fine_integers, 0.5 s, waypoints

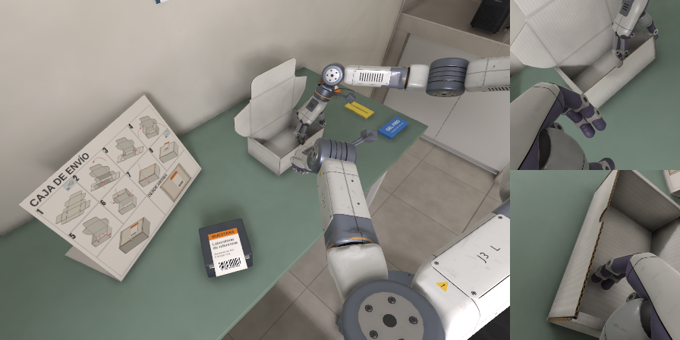R 652 -3 36, -3 -17 -98, 16 97 -18, 85, tips 16 -3 125, 24 97 125, 6 97 125, -10 40 66, -21 39 60. L 455 241 171, -8 -25 -97, -95 30 0, 30, tips 15 -24 124, 24 -69 125, 6 -70 126, -10 -40 66, -22 -39 59. Base. Camera 185 711 764, 49 -45 -75, -68 -73 0
65238,-323,3615,-2619,-31026,2774,8542,1563,-316,12459,2397,9712,12539,623,9740,12547,-992,4042,6614,-2119,3861,5958,45476,24127,17102,17244,-23567,2311,3042,1505,-2430,12426,2420,-6948,12518,631,-6996,12563,-1012,-4002,6609,-2177,-3912,5921,0,0,0

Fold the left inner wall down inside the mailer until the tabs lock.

65290,-276,12106,-2645,-31037,2769,8574,1561,-287,12462,2349,9770,12517,642,9761,12546,-1028,3990,6618,-2059,3885,5941,55563,22732,15530,10623,-28311,1244,3586,1505,-2130,12427,2370,-7198,12518,631,-7196,12563,-1023,-4016,6607,-2132,-3878,5935,1,-1,-2
